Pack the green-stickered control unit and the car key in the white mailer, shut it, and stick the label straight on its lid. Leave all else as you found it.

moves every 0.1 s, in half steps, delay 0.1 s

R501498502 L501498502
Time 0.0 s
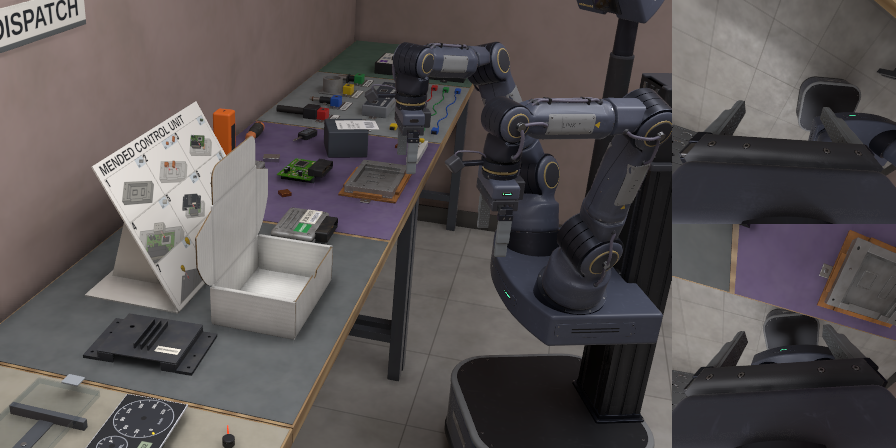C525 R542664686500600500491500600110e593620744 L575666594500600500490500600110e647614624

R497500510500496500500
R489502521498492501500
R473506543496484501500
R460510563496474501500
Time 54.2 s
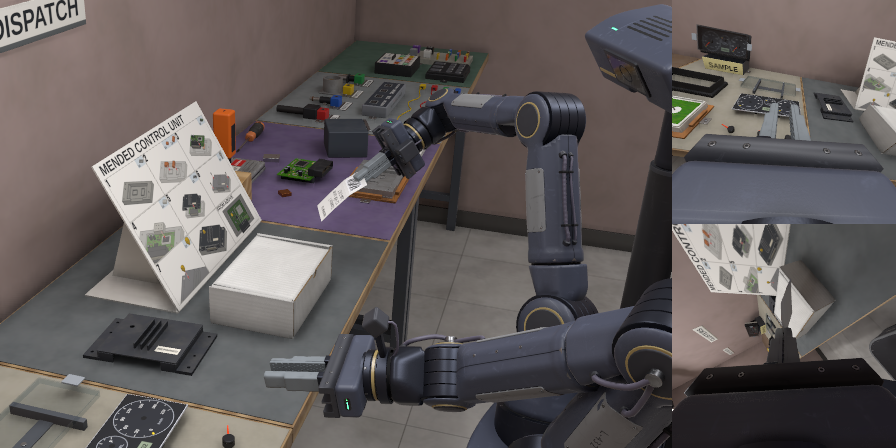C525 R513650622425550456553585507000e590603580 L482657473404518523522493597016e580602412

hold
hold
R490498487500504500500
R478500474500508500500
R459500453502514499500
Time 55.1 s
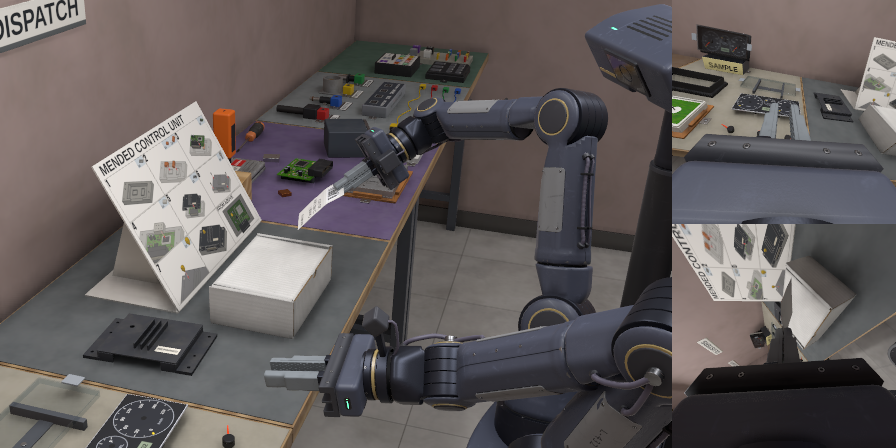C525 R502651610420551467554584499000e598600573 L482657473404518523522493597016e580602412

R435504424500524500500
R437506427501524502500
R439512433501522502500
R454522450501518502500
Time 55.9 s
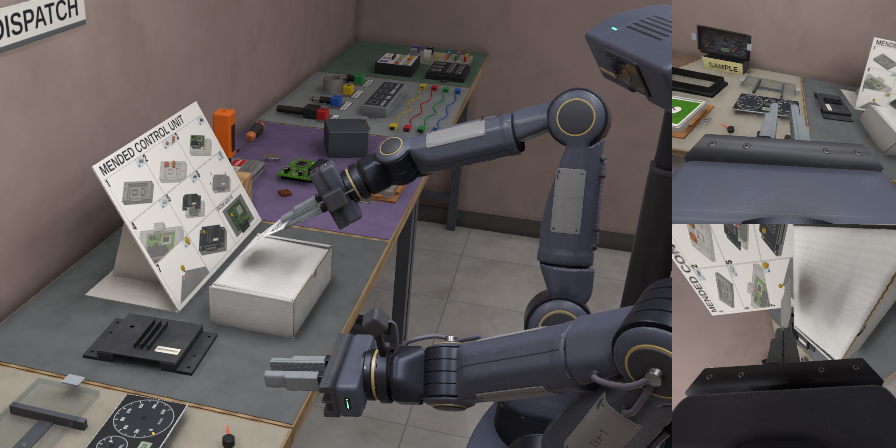C525 R479658586414550490551585485000e599599571 L482657473404518523522493597016e580602412

R508528497
R514528495
R516526495
R518528497
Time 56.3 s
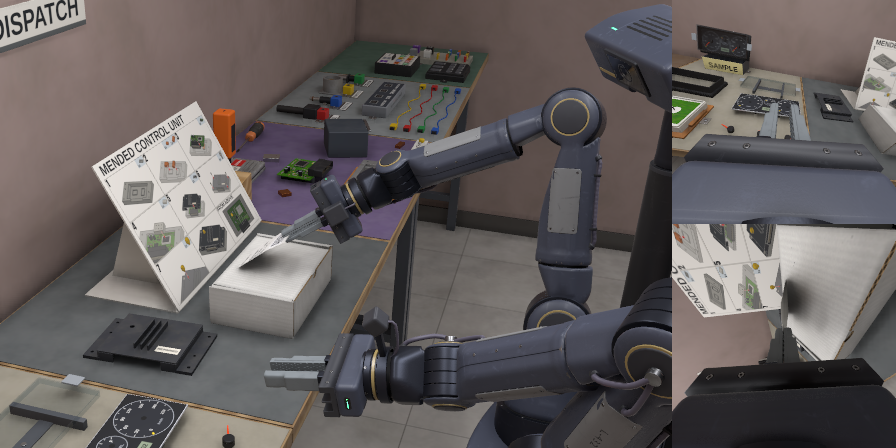C525 R480664586414550490551585485000e598599572 L482657473404518523522493597016e580602412

R516528495
R514528495
R510526497
R508520497
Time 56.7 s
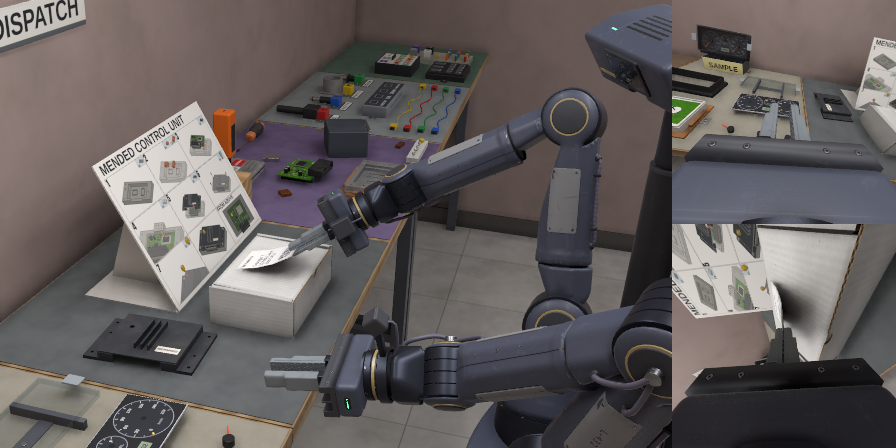C525 R484670585414550490551585485000e598599572 L482657473404518523522493597016e580602412

R506514498
hold
hold
hold
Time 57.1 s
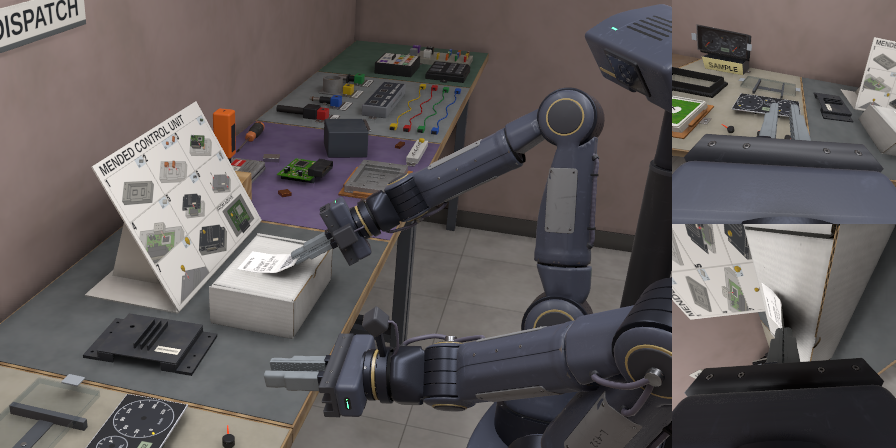C525 R485674584414550490551585485000e597600573 L482657473404518523522493597016e580602412

hold
hold
R501498502
hold
hold
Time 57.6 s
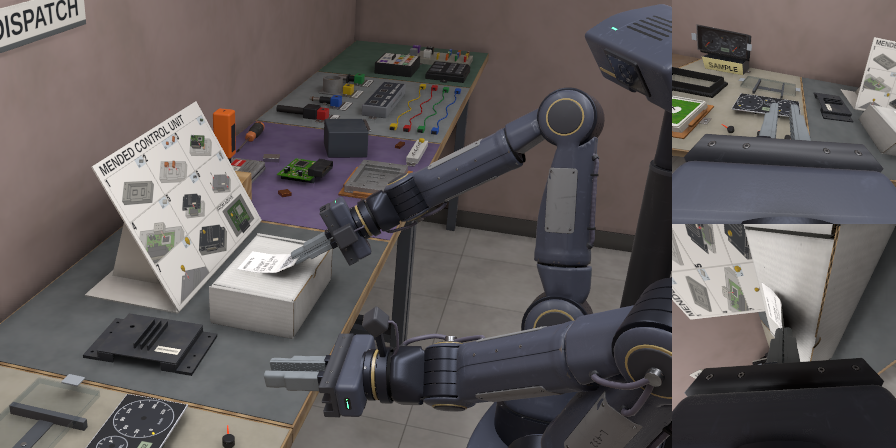C525 R485674584414550490551585485000e597600573 L482657473404518523522493597016e580602412

R501500502500500500513
hold
hold
hold
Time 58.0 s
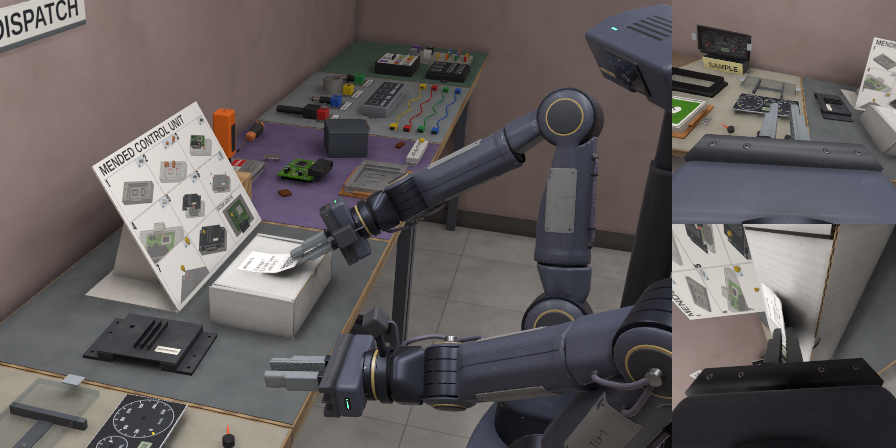C525 R485674585414550490551585485012e597600573 L482657473404518523522493597016e580602412

R504498499
R509494498
R516488495
R528480491
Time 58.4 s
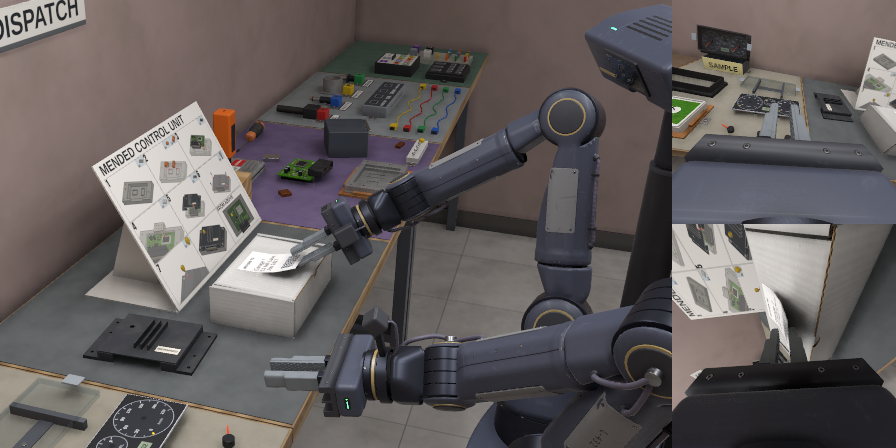C525 R486673585414550490551585485013e597600572 L482657473404518523522493597016e580602412

R536476488
R527472489501502494500
R512474493501504489500
R491480502502506483500
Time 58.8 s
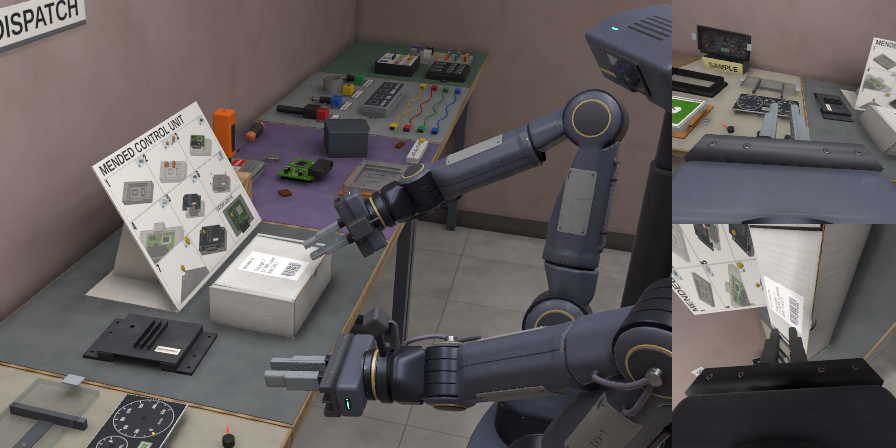C525 R491668583415552491553583485013e606599569 L482657473404518523522493597016e580602412

R475484507503508480500
R466488511503510478500
R463492511505510476500
R447496516505512471500
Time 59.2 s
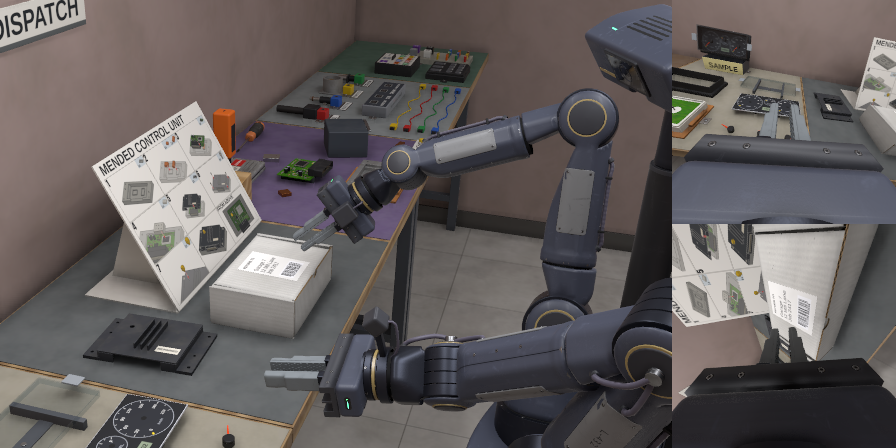C525 R486665584424564497564575483013e603599570 L482657473404518523522493597016e580602412

R430502523506518462500
R424514525510520460500
R425522524509518463500
R441522518507514472500
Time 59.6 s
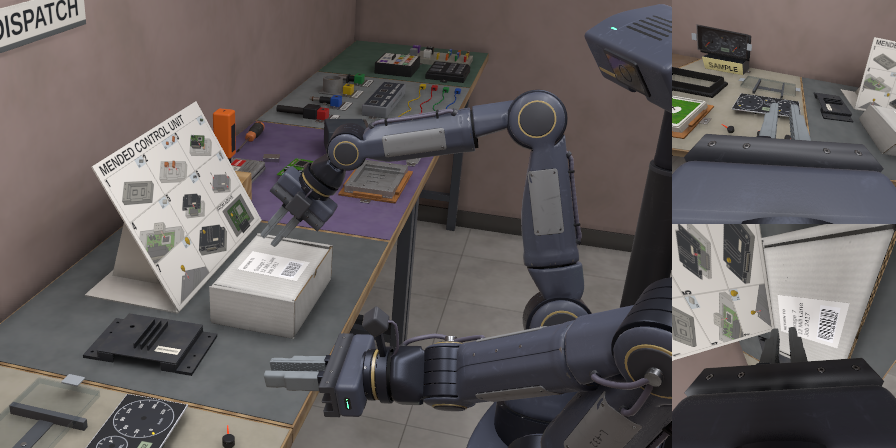C525 R471667589444582508580557478013e583601573 L482658473404518523522493597016e580602412

R457516513505510481500
R479506506503504490500
hold
hold
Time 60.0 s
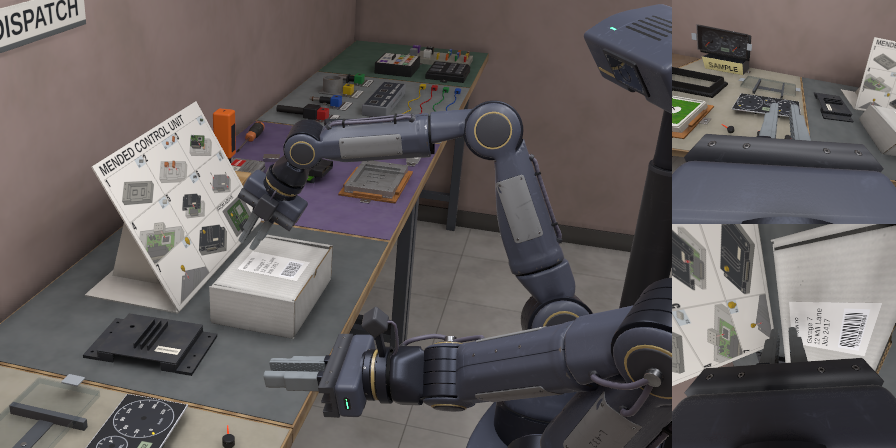C525 R463670591456589513585546475013e566605572 L482657473404518523522493597016e580602412

hold
R504516499
R506534498
R503540498
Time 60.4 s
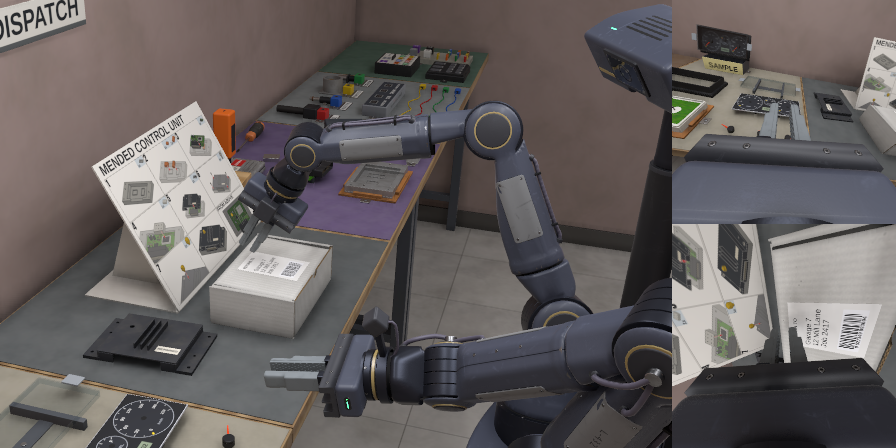C525 R463672591455588513585547475013e566606572 L482657473404518523522493597016e580602412

R502532499
R503518500
R504504499
R509490498
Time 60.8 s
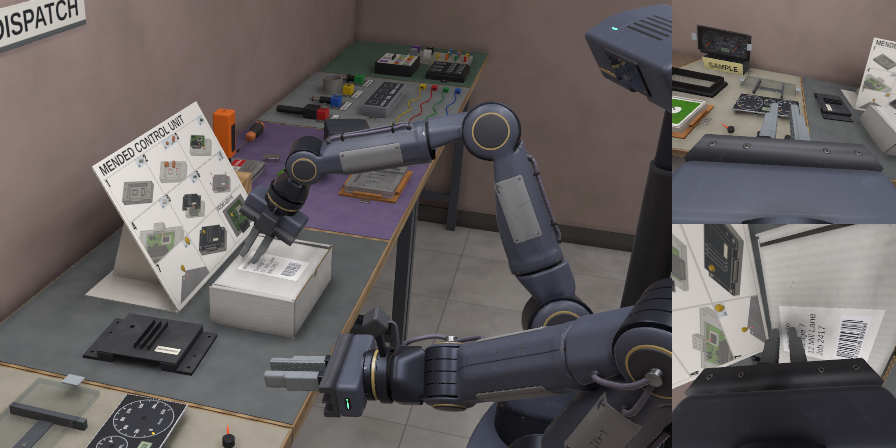C525 R463677591455588513585547475013e565606572 L482657473404518523522493597016e580602412

R519476495
R540478490
R555494483
R541516488
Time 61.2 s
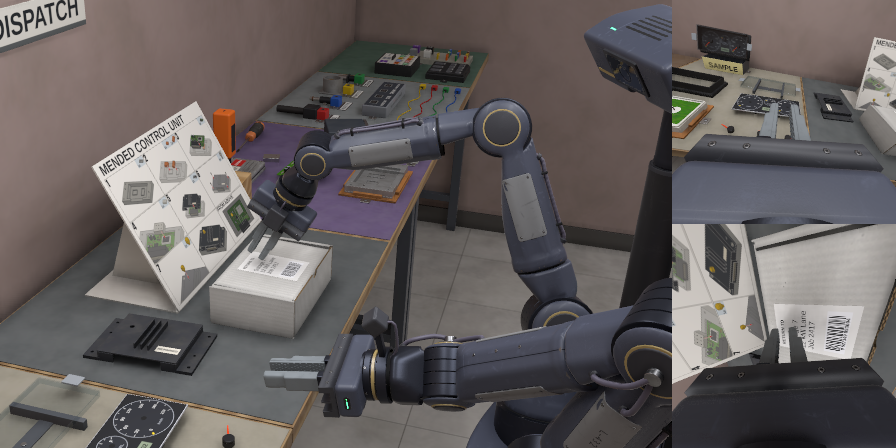C525 R469674589455588513585547475013e569604572 L482657473404518523522493597016e580602412

R518528497
R503522500
R502504499
R509490498
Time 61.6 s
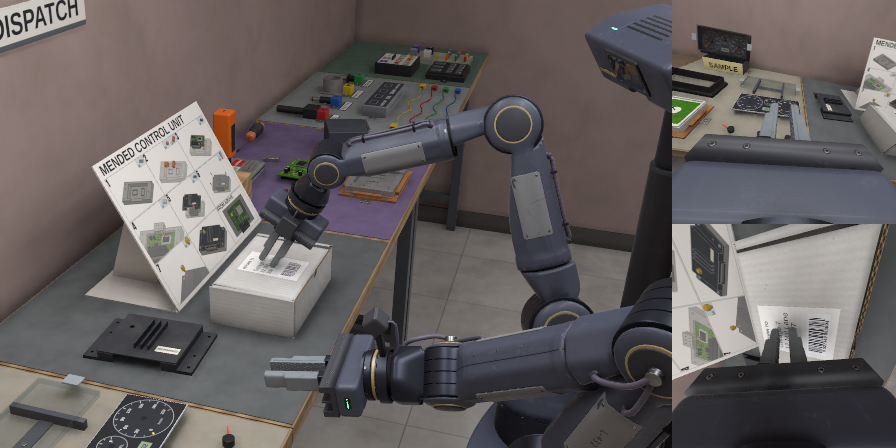C525 R473677588455588513585547475013e573603572 L482657473404518523522493597016e580602412

R518476494
R539478488
R553494484
R540516490
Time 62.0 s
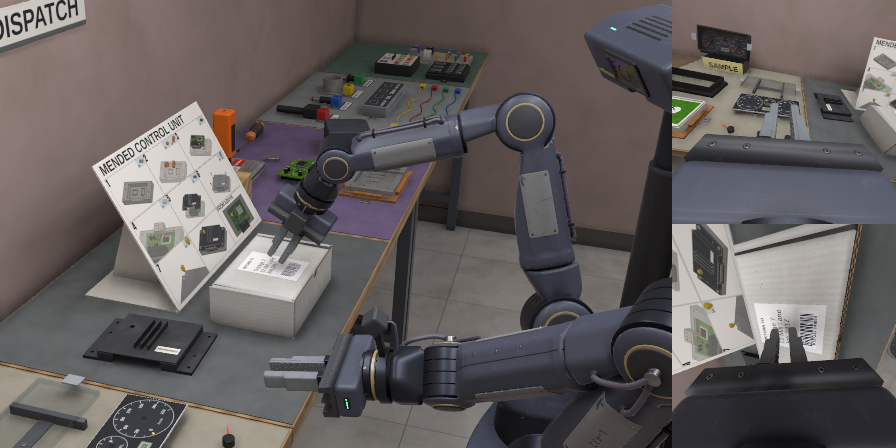C525 R478674587455588513585547475013e578601571 L482657473404518523522493597016e580602412

R516526495
R502520499
hold
hold
R503492500500500500540
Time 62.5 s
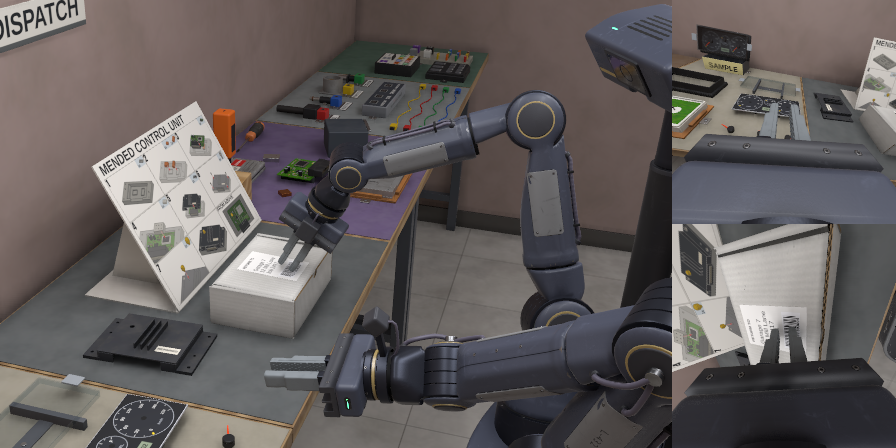C525 R481678586455588513585547475013e582600571 L482657473404518523522493597016e580602412

R507476502500500500540
R519450508500500500540
R534434514500500500540
R554432522500500500540
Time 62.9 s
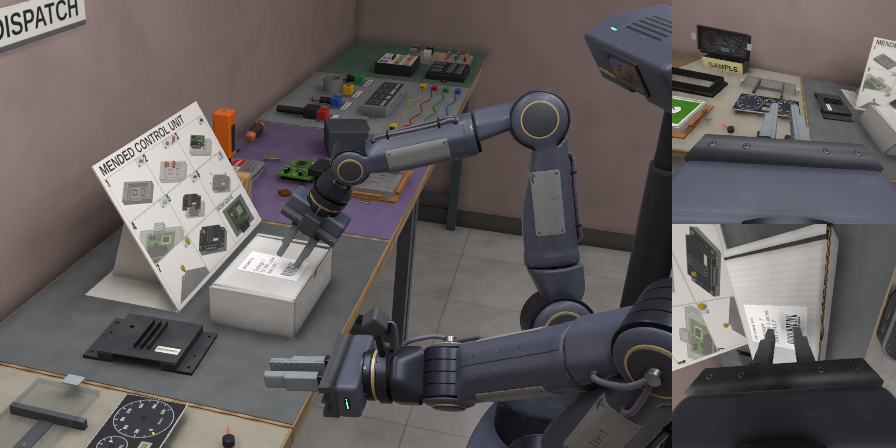C525 R483673586455588513585547475033e584600571 L482658473404518523522493597016e580602412

R570440529500500500532
R581450534
R582458535
R581462534
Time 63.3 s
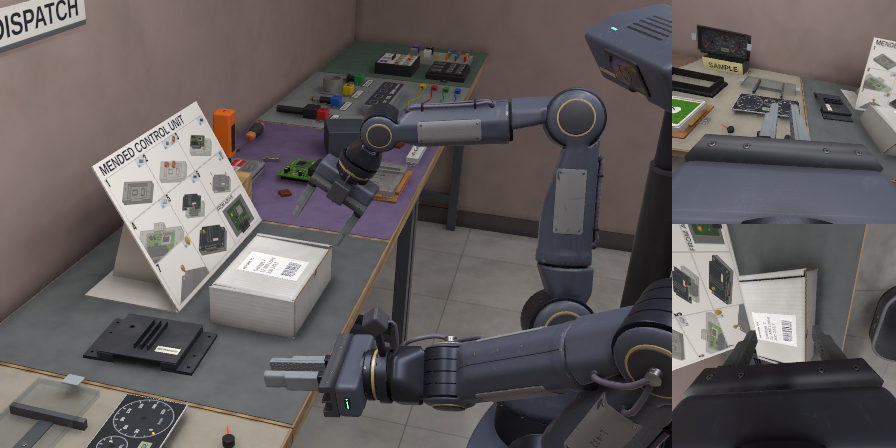C525 R497660592455588513585547475080e600599570 L482657473404518523522493597016e580602412

R574466531
R558472523
R539482515
R519492508
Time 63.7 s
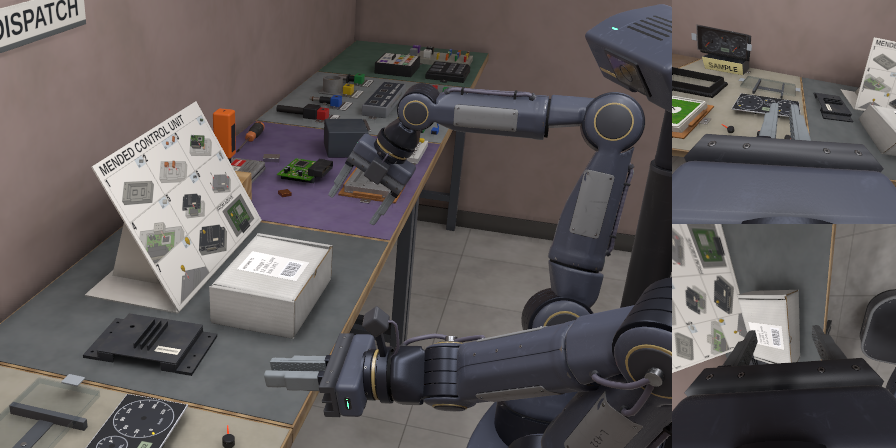C525 R512653598455588513585547475080e613600568 L482657473404517523522493597016e580602412

hold
hold
hold
hold
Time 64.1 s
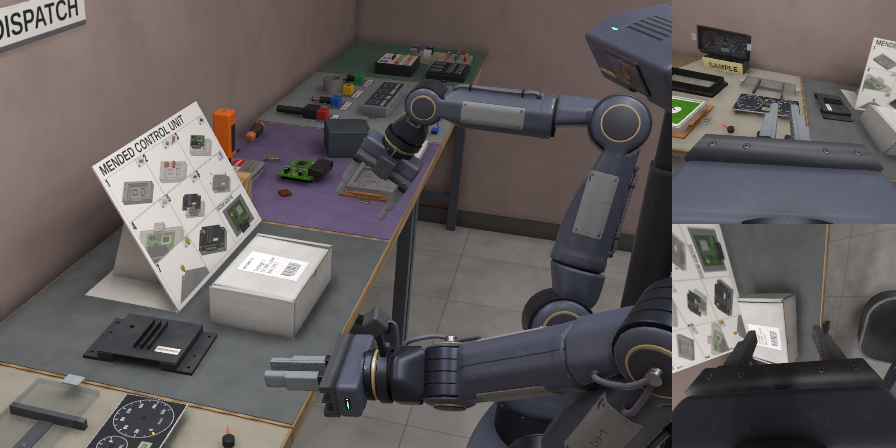C525 R514652599455588513585547475080e615600568 L482657473404518523522493597016e580602412

hold
hold
hold
hold
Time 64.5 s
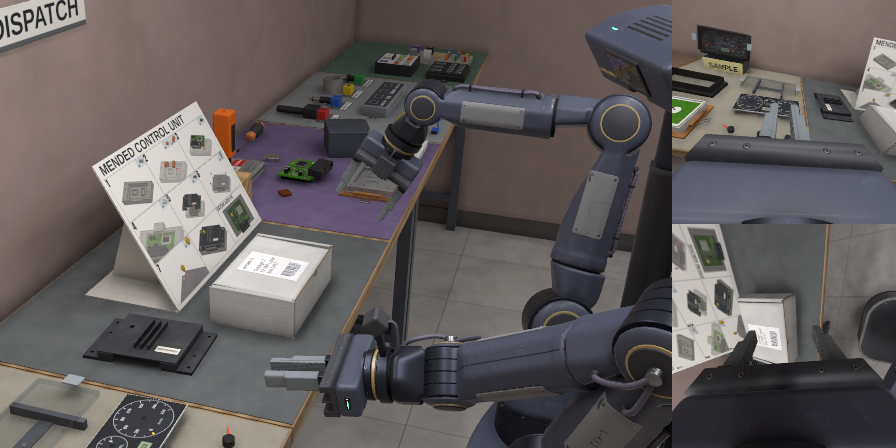C525 R514652599455588513585547475080e615600568 L482657473404518523522493597016e580602412

hold
hold
hold
hold
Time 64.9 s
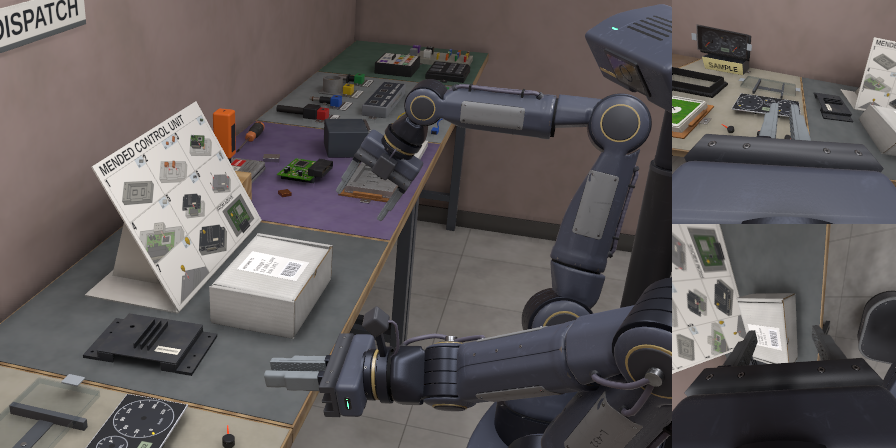C525 R514652599455588513585547475080e615600568 L482657473404518523522493597016e580602412

done
